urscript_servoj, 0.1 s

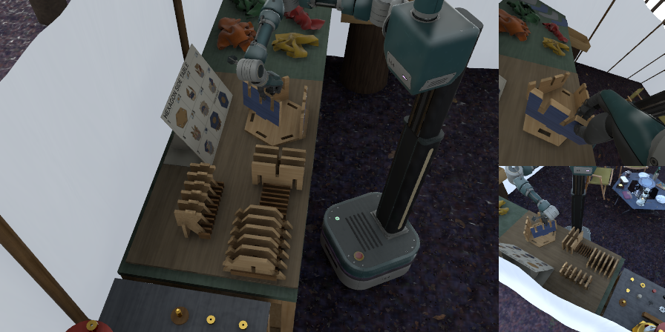R joints 88 46 -107 96 98 -107 -156, 442 -248 1054, 3 -5 -100, -89 -46 -1, 7, tips 15 36 124, 23 58 125, 6 58 125, -10 43 56, -22 41 51. Torso joints 864. Base. Camera 879 916 2191, -18 -60 -78, -94 34 -4
servoj([1.5401, 0.8002, -1.8687, 1.6690, 1.7140, -1.8652, -2.7213])
rq_move(237)
set_thumb([0.015, 0.036, 0.124])
set_index([0.023, 0.058, 0.125])
set_middle([0.006, 0.058, 0.125])
set_ring([-0.010, 0.043, 0.056])
set_little([-0.022, 0.041, 0.051])
set_torso([0.864])
set_base([0.000, 0.000, 0.0000])

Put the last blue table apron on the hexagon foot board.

servoj([1.4706, 0.7667, -1.9369, 1.6178, 1.6406, -1.7634, -2.7786])
rq_move(255)
set_thumb([0.016, 0.055, 0.117])
set_index([0.022, 0.048, 0.122])
set_middle([0.006, 0.050, 0.122])
set_little([-0.021, 0.041, 0.052])
set_torso([0.860])
set_base([0.000, 0.000, 0.0005])
